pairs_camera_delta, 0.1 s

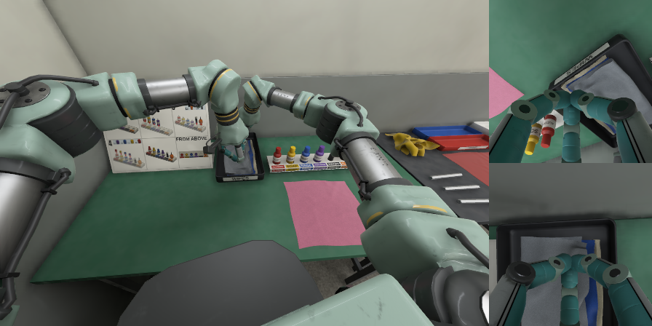R 3 -161 763, -15 33 93, 85 53 -5, 0, tips 0 -6 146, 4 5 147, -7 3 147. L -23 -17 533, 13 65 75, -99 1 16, 0, tips 0 8 146, 5 -4 147, -8 -3 147. Base. Head -17 43. Camera 509, 0 -73 -69

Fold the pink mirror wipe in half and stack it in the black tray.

R: position x=+6 y=-1 z=-32 rotation rx=-1.1 ry=-0.2 rz=+1.7 thumb thumb_x=+0 thumb_y=+3 thumb_z=-2 index index_x=-4 index_y=-3 index_z=-3 middle middle_x=+4 middle_y=+0 middle_z=-2 | L: position x=-1 y=+8 z=-9 rotation rx=-0.1 ry=+1.8 rz=+3.1 thumb thumb_x=+0 thumb_y=-3 thumb_z=-2 index index_x=-5 index_y=+2 index_z=-3 middle middle_x=+4 middle_y=+2 middle_z=-3 | base forward=+0 left=+0 turn_left=+0.0 | head pan=-0.1 tilt=+0.0
